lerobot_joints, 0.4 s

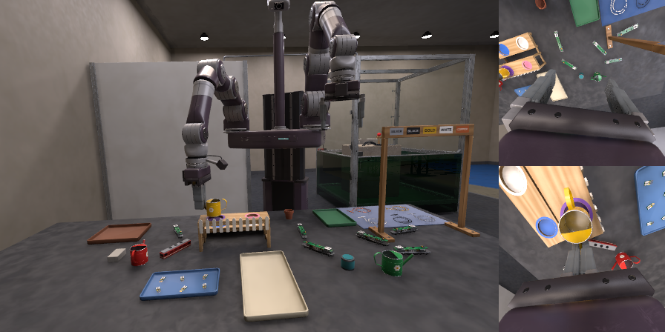R joints -10 60 10 80 0 31 89, 516 -107 135, -2 0 -100, 98 19 -2, 5. L joints 22 9 5 125 0 42 -22, 341 302 373, 0 0 -100, 0 100 0, 94. Torso joints 850. Base. Camera 1123 322 352, -91 -38 -13, -38 92 -3
{"right_j1.pos": -10.1, "right_j2.pos": 59.9, "right_j3.pos": 9.6, "right_j4.pos": 80.1, "right_j5.pos": 0.2, "right_j6.pos": 31.1, "right_j7.pos": 88.8, "right_grip.pos": 5, "left_j1.pos": 22.0, "left_j2.pos": 8.8, "left_j3.pos": 4.8, "left_j4.pos": 124.8, "left_j5.pos": 0.0, "left_j6.pos": 41.7, "left_j7.pos": -22.0, "left_grip.pos": 100, "t1.pos": 850.1, "forward.pos": 0.0, "left.pos": 0.0, "turn_left.pos": 0.0}

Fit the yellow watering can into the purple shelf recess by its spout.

{"right_j1.pos": -10.4, "right_j2.pos": 61.0, "right_j3.pos": 10.0, "right_j4.pos": 79.6, "right_j5.pos": 0.9, "right_j6.pos": 30.1, "right_j7.pos": 88.4, "right_grip.pos": 0, "left_j1.pos": 22.0, "left_j2.pos": 8.7, "left_j3.pos": 4.8, "left_j4.pos": 124.8, "left_j5.pos": 0.0, "left_j6.pos": 41.7, "left_j7.pos": -22.0, "left_grip.pos": 100, "t1.pos": 850.1, "forward.pos": 0.0, "left.pos": 0.0, "turn_left.pos": 0.0}
